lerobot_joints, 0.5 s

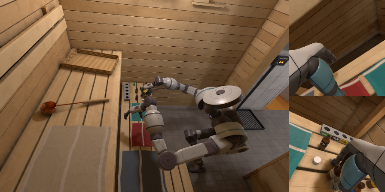R joints 39 56 18 120 44 -83 31, 668 -541 50, 0 0 -100, 96 -29 0, 49, tips 21 24 153, 30 93 154, 6 94 155. L joints 123 19 -72 103 45 -98 74, 814 -105 167, 0 0 -100, -100 0 0, 119, tips 22 14 152, 30 -130 154, 6 -130 154. Torso joints 122. Base. Camera 867 707 1230, -10 -71 -69, -99 4 11
{"right_j1.pos": 38.7, "right_j2.pos": 56.4, "right_j3.pos": 18.4, "right_j4.pos": 120.3, "right_j5.pos": 44.3, "right_j6.pos": -83.1, "right_j7.pos": 30.8, "right_grip.pos": 41, "right_thumb_x.pos": 21.4, "right_thumb_y.pos": 23.5, "right_thumb_z.pos": 153.1, "right_index_x.pos": 29.7, "right_index_y.pos": 92.6, "right_index_z.pos": 154.5, "right_middle_x.pos": 6.0, "right_middle_y.pos": 93.7, "right_middle_z.pos": 154.8, "left_j1.pos": 122.8, "left_j2.pos": 18.7, "left_j3.pos": -72.4, "left_j4.pos": 103.1, "left_j5.pos": 45.1, "left_j6.pos": -97.5, "left_j7.pos": 73.9, "left_grip.pos": 100, "left_thumb_x.pos": 21.6, "left_thumb_y.pos": 13.6, "left_thumb_z.pos": 151.9, "left_index_x.pos": 29.9, "left_index_y.pos": -129.7, "left_index_z.pos": 153.6, "left_middle_x.pos": 5.8, "left_middle_y.pos": -130.2, "left_middle_z.pos": 154.5, "t1.pos": 122.3, "forward.pos": 0.0, "left.pos": 0.0, "turn_left.pos": 0.0}

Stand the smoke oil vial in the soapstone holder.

{"right_j1.pos": 38.6, "right_j2.pos": 56.4, "right_j3.pos": 18.6, "right_j4.pos": 120.5, "right_j5.pos": 44.3, "right_j6.pos": -83.3, "right_j7.pos": 30.9, "right_grip.pos": 33, "right_thumb_x.pos": 21.4, "right_thumb_y.pos": 28.2, "right_thumb_z.pos": 153.2, "right_index_x.pos": 29.7, "right_index_y.pos": 87.7, "right_index_z.pos": 154.5, "right_middle_x.pos": 6.0, "right_middle_y.pos": 87.7, "right_middle_z.pos": 154.8, "left_j1.pos": 122.8, "left_j2.pos": 18.7, "left_j3.pos": -72.5, "left_j4.pos": 103.1, "left_j5.pos": 45.1, "left_j6.pos": -97.6, "left_j7.pos": 73.9, "left_grip.pos": 100, "left_thumb_x.pos": 21.6, "left_thumb_y.pos": 13.6, "left_thumb_z.pos": 151.9, "left_index_x.pos": 29.9, "left_index_y.pos": -129.7, "left_index_z.pos": 153.6, "left_middle_x.pos": 5.8, "left_middle_y.pos": -130.2, "left_middle_z.pos": 154.5, "t1.pos": 122.4, "forward.pos": -0.1, "left.pos": 0.1, "turn_left.pos": 0.0}
